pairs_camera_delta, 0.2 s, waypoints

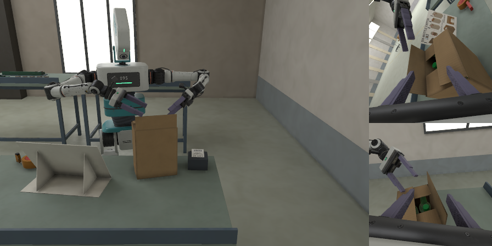R -221 -71 1517, 89 43 18, -8 52 -85, 88. L -87 -57 1631, -67 61 -43, -21 40 89, 87. Base. Camera 1592, 1 -94 -34

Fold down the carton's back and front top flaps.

R: position x=+0 y=+4 z=+18 rotation rx=+5.5 ry=+3.1 rz=-2.1 | L: position x=+11 y=-2 z=+7 rotation rx=-9.6 ry=+2.9 rz=+0.3 grip=+1 | base forward=+0 left=+0 turn_left=+0.0
